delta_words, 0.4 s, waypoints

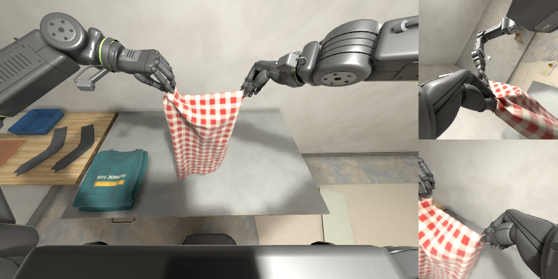R 98 223 339, -48 88 8, -17 -18 97, 0, tips 13 38 105, 18 44 106, 2 39 105, -10 38 102, -23 40 92. L -101 203 324, 54 82 18, -83 49 28, 0, tips 13 -31 105, 18 -42 105, 5 -41 106, -11 -38 102, -23 -40 91. Base. Head 0 52. Camera 1590, 0 79 61, 100 0 0

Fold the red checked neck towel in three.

R left 1 up 20 away 1 tipaway 5 cw 6 tipright 7t505536480i497477489m503491494r500501500l500500500 L left 1 ccw 1t505463479i498521489m500511494r500499500l500500500
